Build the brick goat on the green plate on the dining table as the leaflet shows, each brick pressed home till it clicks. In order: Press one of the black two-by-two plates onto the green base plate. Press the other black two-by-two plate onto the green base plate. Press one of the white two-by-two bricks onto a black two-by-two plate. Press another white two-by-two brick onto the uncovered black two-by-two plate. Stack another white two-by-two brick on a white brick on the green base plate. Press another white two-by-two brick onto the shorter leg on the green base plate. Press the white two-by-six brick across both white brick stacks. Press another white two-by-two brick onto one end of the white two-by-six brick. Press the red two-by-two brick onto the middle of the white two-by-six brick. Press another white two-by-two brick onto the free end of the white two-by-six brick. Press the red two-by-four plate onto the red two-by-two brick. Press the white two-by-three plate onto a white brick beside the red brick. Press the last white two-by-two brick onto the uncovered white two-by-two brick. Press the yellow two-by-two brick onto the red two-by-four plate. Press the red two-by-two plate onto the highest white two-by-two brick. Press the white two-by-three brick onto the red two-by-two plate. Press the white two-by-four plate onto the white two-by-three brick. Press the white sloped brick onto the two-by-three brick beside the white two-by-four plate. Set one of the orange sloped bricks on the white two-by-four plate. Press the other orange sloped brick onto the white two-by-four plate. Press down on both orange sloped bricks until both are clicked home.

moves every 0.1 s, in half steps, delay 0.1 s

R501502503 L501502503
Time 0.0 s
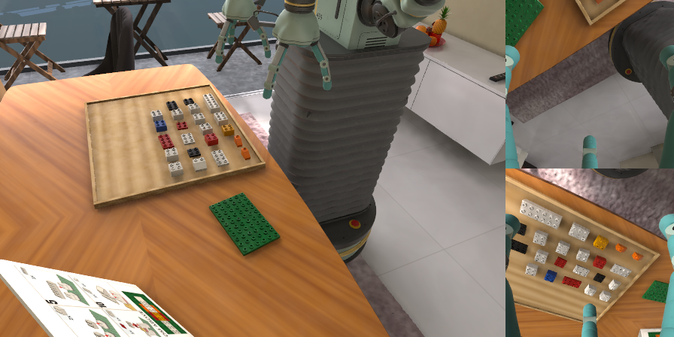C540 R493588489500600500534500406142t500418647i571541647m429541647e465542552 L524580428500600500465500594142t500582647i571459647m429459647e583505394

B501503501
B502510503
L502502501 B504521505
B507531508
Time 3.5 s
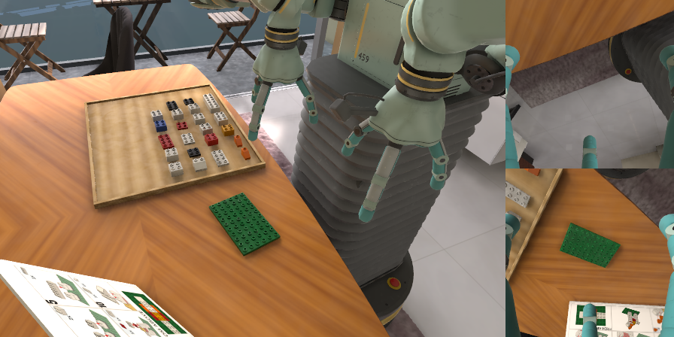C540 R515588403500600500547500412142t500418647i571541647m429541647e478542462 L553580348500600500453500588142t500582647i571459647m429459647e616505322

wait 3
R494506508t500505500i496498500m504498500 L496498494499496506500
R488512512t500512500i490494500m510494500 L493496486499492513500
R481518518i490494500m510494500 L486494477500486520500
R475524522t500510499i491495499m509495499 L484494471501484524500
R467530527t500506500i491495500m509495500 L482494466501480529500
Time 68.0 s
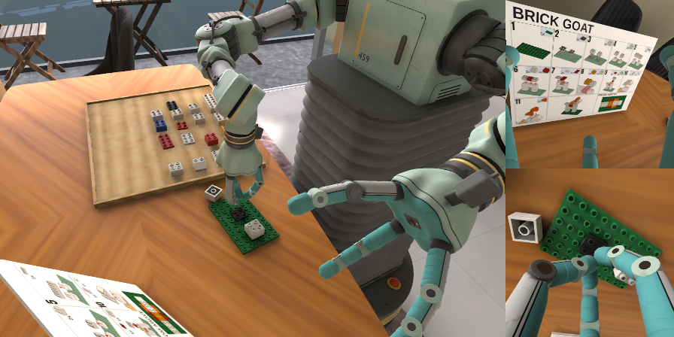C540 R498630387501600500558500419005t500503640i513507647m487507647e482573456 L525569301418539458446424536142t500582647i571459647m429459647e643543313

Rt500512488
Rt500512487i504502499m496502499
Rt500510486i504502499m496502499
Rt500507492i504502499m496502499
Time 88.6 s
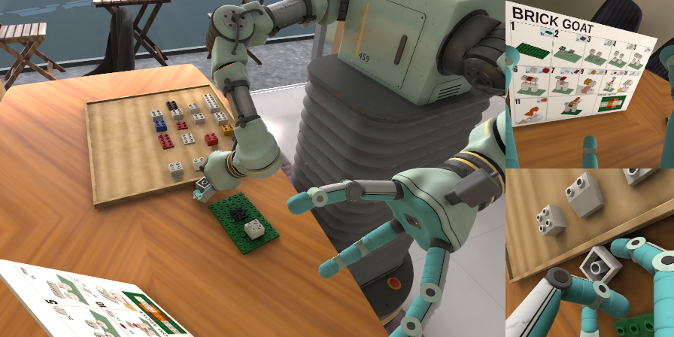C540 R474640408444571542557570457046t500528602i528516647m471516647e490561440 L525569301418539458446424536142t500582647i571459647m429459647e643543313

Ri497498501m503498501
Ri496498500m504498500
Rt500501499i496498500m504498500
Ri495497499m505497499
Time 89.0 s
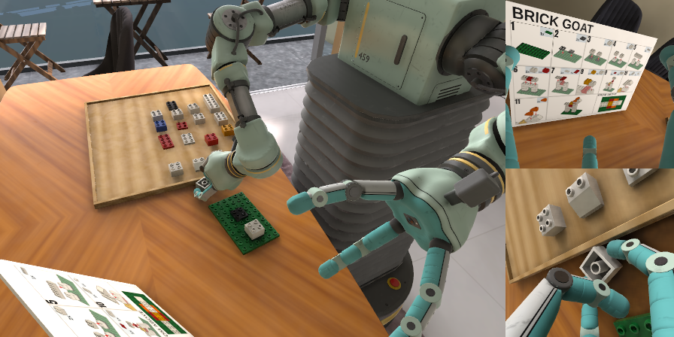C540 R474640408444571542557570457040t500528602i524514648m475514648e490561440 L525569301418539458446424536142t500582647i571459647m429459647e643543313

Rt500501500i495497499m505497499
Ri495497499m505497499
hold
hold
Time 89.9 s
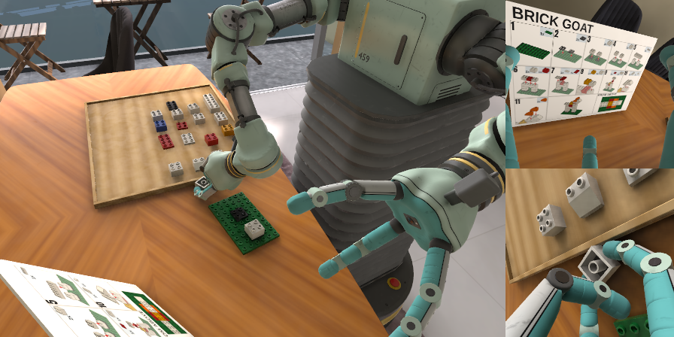C540 R474640408444571542557570457036t500528602i522512649m477512649e490561440 L525569301418539458446424536142t500582647i571459647m429459647e643543313

R501486503
R501472503
R501458503
R497450507496502494500
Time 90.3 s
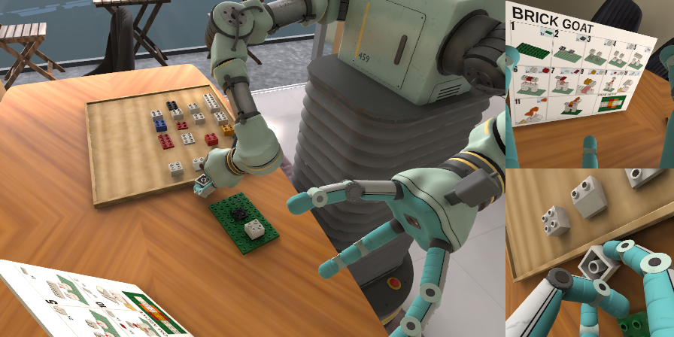C540 R474637408444571542557570457036t500528602i522512649m477512649e490559440 L525569301418539458446424536142t500582647i571459647m429459647e643543313

R488444519489506485500
R480450531481510474500
R477460538474514469500
R476470540472514468500
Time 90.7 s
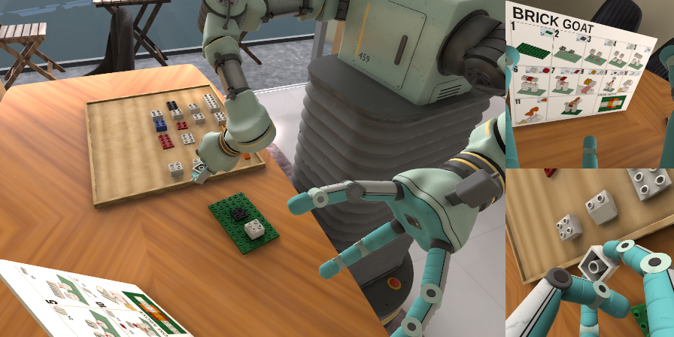C540 R473629410452578539561562451036t500528602i522512649m478512649e485552446 L525569301418539459446424536142t500582647i571459647m429459647e643543313

R477476538470514468500
R477482538470514468500
R477490538470514468500
R476496540470514470500
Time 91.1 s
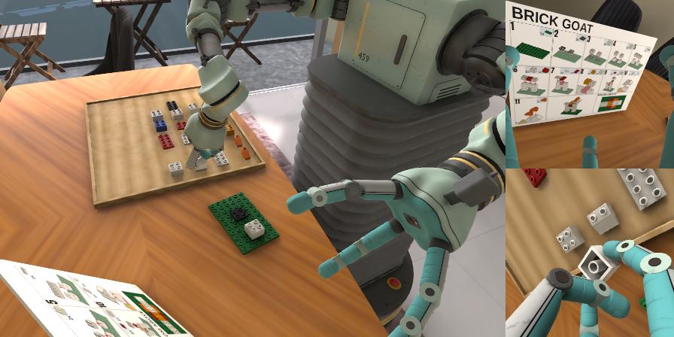C540 R469625416470591529566542437036t500528602i522512649m478512649e477551463 L525569301418539459446424536142t500582647i571459647m429459647e643543313

R476500540470514470500
R481502535473512476500
R488502523483508484500
hold
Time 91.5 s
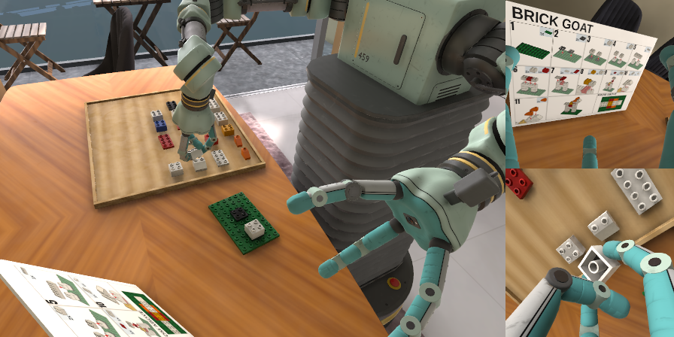C540 R466625421486598515566520428036t500528602i522512649m478512649e472555480 L525569301418539459446424536142t500582647i571459647m429459647e643543313

hold
hold
hold
hold
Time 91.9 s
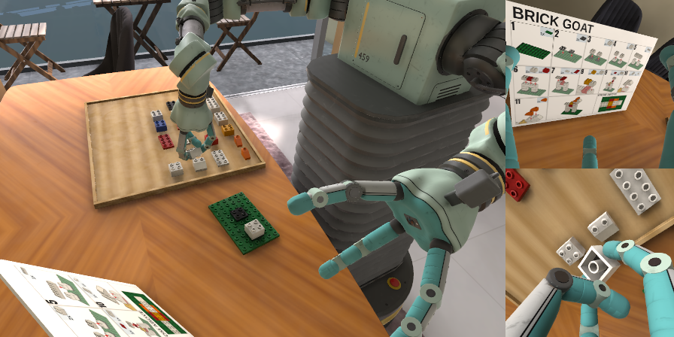C540 R466625422489598514566518427036t500528602i522512649m478512649e472556483 L525569301418539458446424536142t500582647i571459647m429459647e643544314

hold
R500502504
R500502504
hold
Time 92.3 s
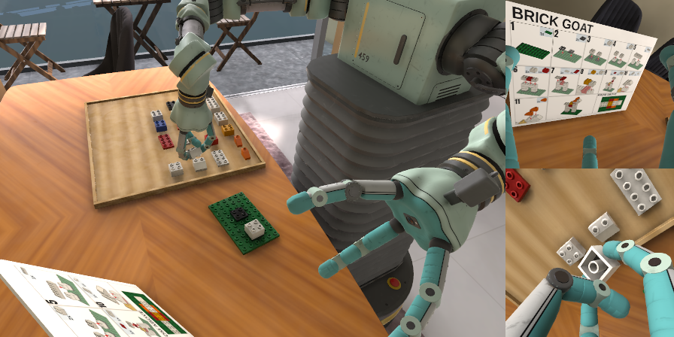C540 R466625422489598514565518426036t500528602i522512649m478512649e472556483 L525569301418539458446424536142t500582647i571459647m429459647e643543314

hold
R494504515489504491500
R486504527479508482500
R482506538471512477500
R480506541467514475500
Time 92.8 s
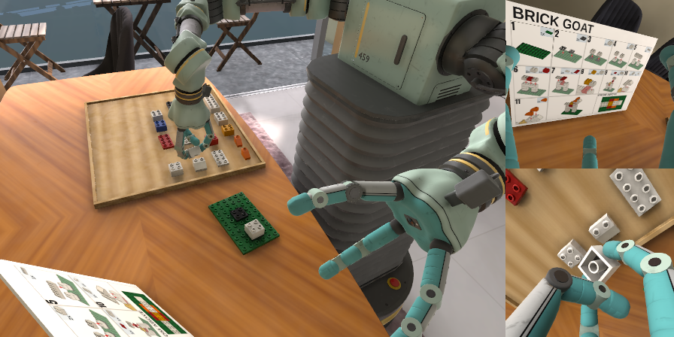C540 R465625424494600508564510424036t500528602i522512649m478512649e471558488 L525569301418539459446424536142t500582647i571459647m429459647e643543314

R481508540465514474500
R479506539463514473500
R480508537463514473500
R481508540463514475500
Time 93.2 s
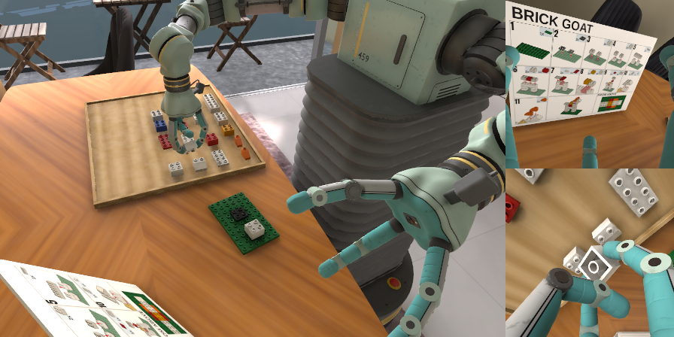C540 R462626429509599489558486420036t500528602i522512649m478512649e472564503 L525569301418539458446424536142t500582647i571459647m429459647e643543314

R481510540465514476500
R481510540464514478500
R482514538462514477500
R483518539461516479500
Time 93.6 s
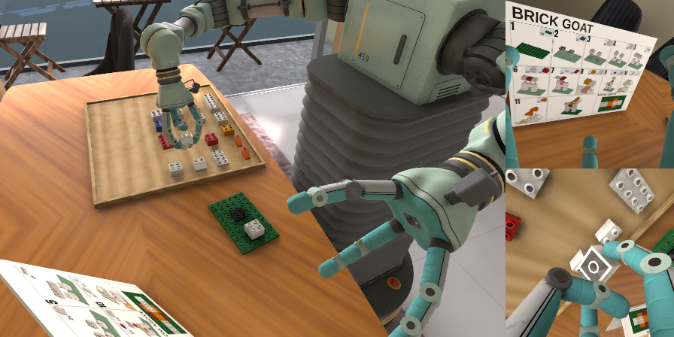C540 R459627434520593469548463421036t500528602i522512649m478512649e475571516 L525569301418539458446424536142t500582647i571459647m429459647e643544314

R483522539461516479500
R483522539461516479500
R484522537460514481500
R485524535462514482500
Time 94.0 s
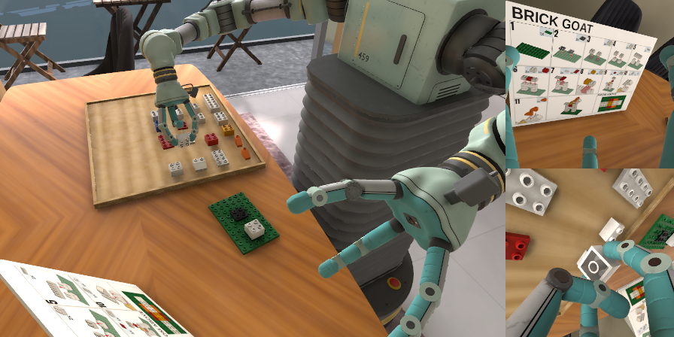C540 R457630440527581448536441428036t500528602i522512649m478512649e480578527 L525569301418539458446424536142t500582647i571459647m429459647e643544313

R490536524472510488500
R494550515
R498554504
R502550501
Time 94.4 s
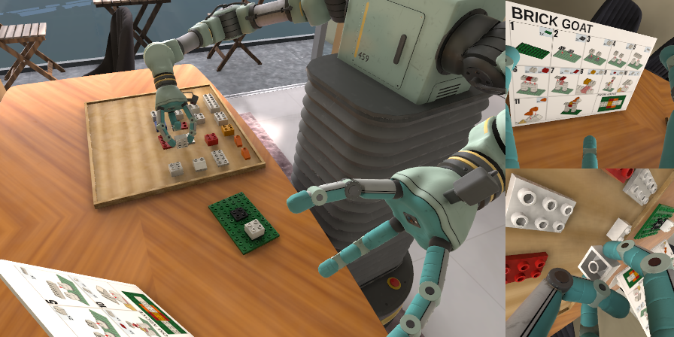C540 R455636443529571435528429435036t500528602i522512649m478512649e485584533 L525569301418539458446424536142t500582647i571459647m429459647e643543314

R502538501
R501526503
R501516503
hold
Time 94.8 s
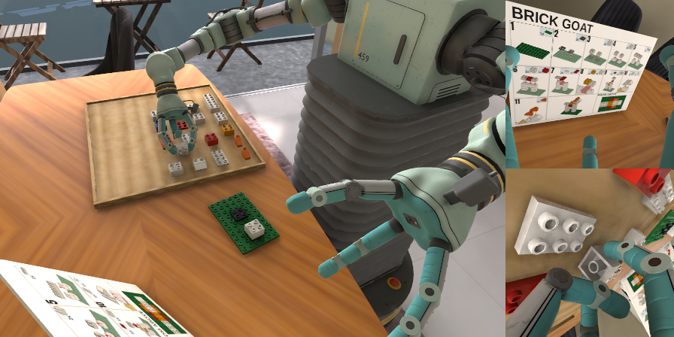C540 R455641443529570435528429435036t500528602i522512649m478512649e486587531 L525569301418539458446424536142t500582647i571459647m429459647e643543313

hold
hold
Ri503502500m496502500
Rt500500499i503502499m497501499
Rm497501499
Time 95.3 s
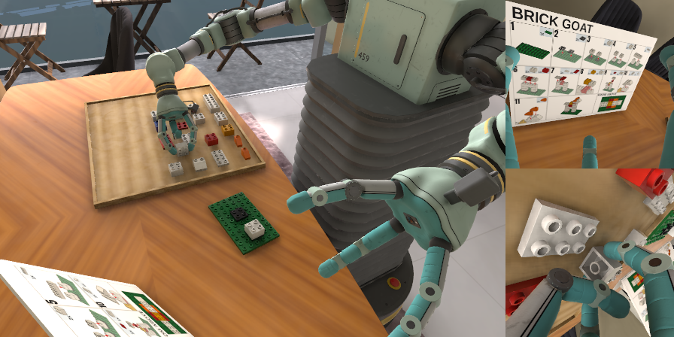C540 R455642443529570435528429436037t500528602i522513649m477513649e486588531 L525569301418539458446424536142t500582647i571459647m429459647e643543313

Rt500500501i503502499m496502499
Rt500500501i504502500
R502500501i503502499m497502499
Ri503502499m497502499
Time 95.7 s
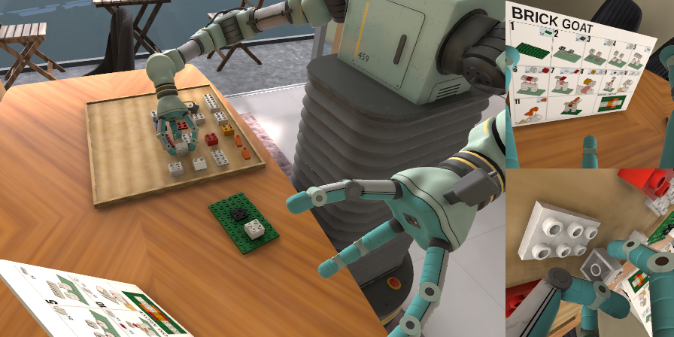C540 R455642443529570435528429435043t500528603i526515648m473515648e486588531 L525569301418539458446424536142t500582647i571459647m429459647e643543313

Ri503502499m497502499
Rt500500499i503502500
hold
Rt500501500m499501500
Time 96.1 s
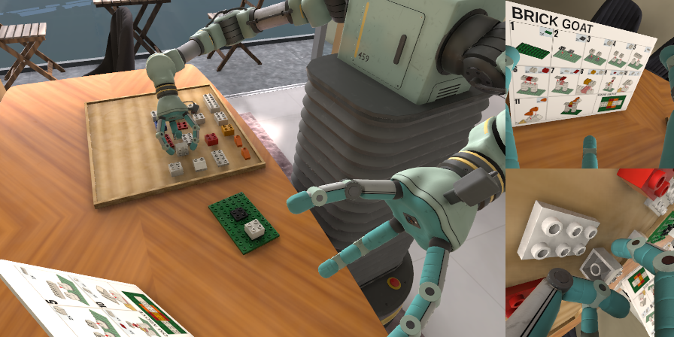C540 R455642443529570435528429435049t500528602i530517647m470517646e486588531 L525569301418539458446424536142t500582647i571459647m429459647e643543313

Rt500500501
Ri501500500
hold
Rt500500499
hold
R503500499
hold
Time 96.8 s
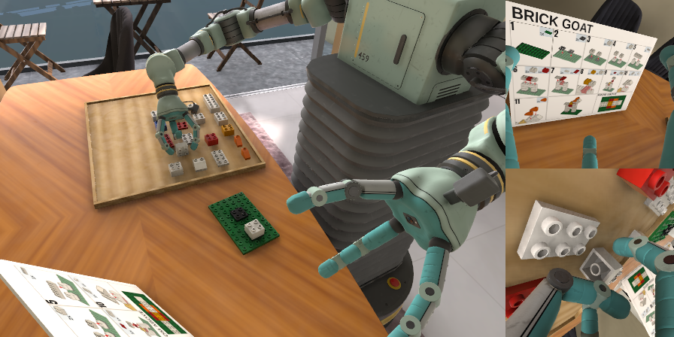C540 R455642443529570435528429435050t500528602i531518647m469518646e486588531 L525569301418539458446424536142t500582647i571459647m429459647e643543313

Rt500500501
hold
hold
hold
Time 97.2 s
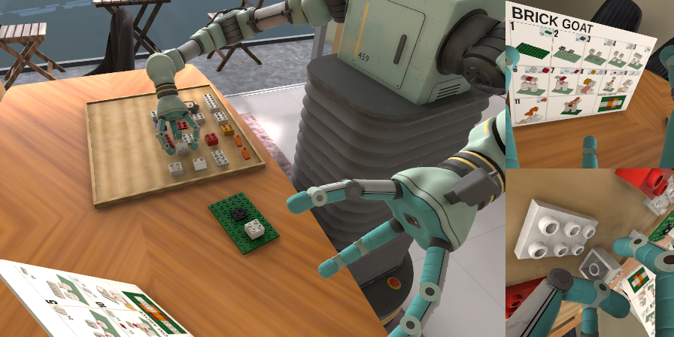C540 R455642443529570435528429435050t500528603i531518647m469518646e486588531 L525569301418539458446424536142t500582647i571459647m429459647e643543313

Rt500500499
R499492506
R496476514
R492460518506500502500
R491450520515500506500t500500501
R494450515528500512500
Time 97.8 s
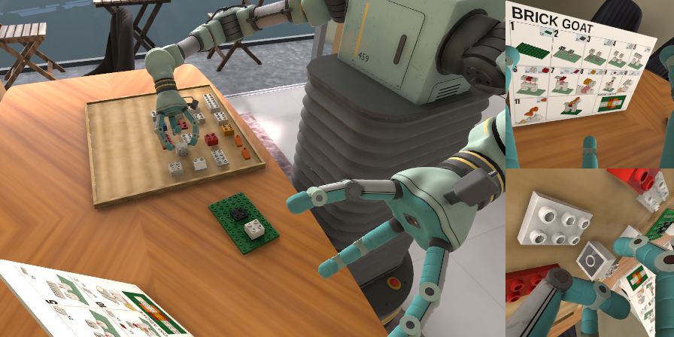C540 R454638444528571436528430434050t500528602i531518647m469518646e486586532 L525569301418539458446424536142t500582647i571459647m429459647e643543313

R500458504537500516500
R504466495541500520500t500500499
R507474490545500522500t500500499
R509478484547500522500t500499500
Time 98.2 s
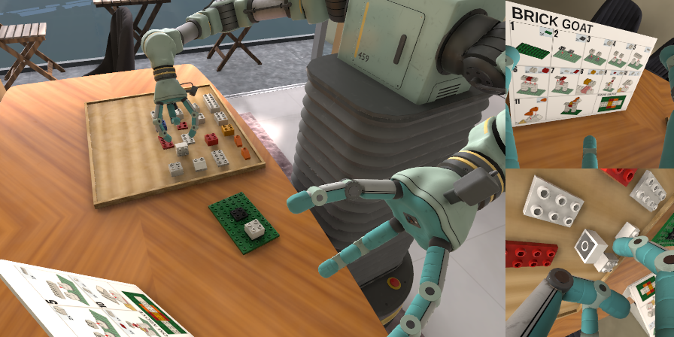C540 R454631445522585451534447423050t500528602i531518647m469518646e483578532 L525569301418539458446424536142t500582647i571459647m429459647e643543313

R511482481548500520500t500500501
R509484478548500520500
R510484476546500520500
R513484475546500520500
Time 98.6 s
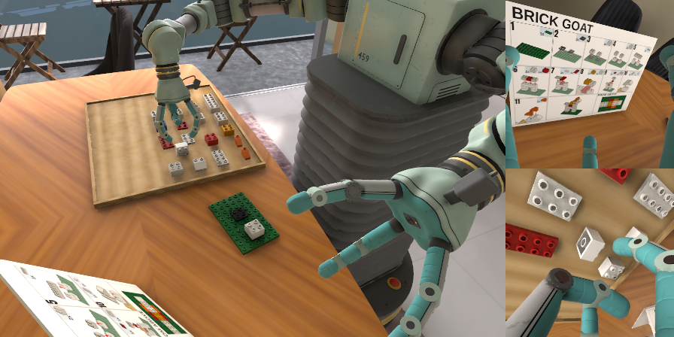C540 R455629443511596475539473412050t500528603i531518647m469518646e477571524 L525569301418539458446424536142t500582647i571459647m429459647e643543313

R514484473544500519500t500500499
R511486479534500517500
R508492486521500511500
hold
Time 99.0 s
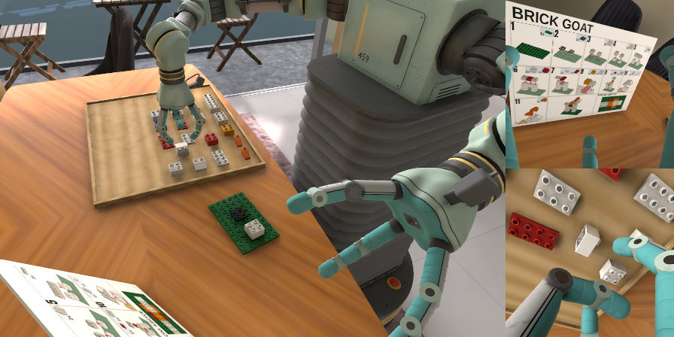C540 R456626439502600497540497409050t500528602i531518647m469518646e473564511 L525569301418539458446424536142t500582647i571459647m429459647e643543313

Rt500500501
hold
hold
Rt500489517i491495499m509495500
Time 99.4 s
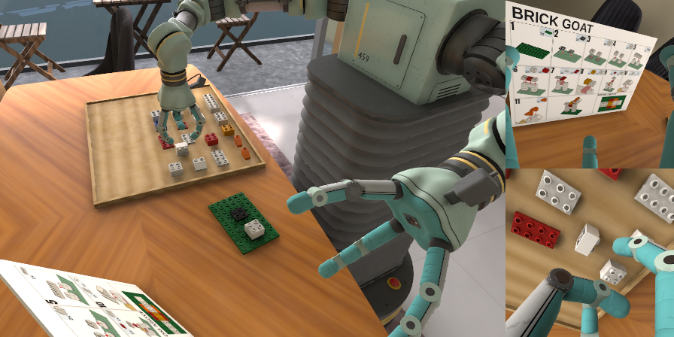C540 R456626439500600500540500408050t500528603i531518647m469518646e472563508 L525569301418539458446424536142t500582647i571459647m429459647e643544313

Rt500455540i499499500m501499500
Rt500437541i503502500m497502500
hold
Rt500470508
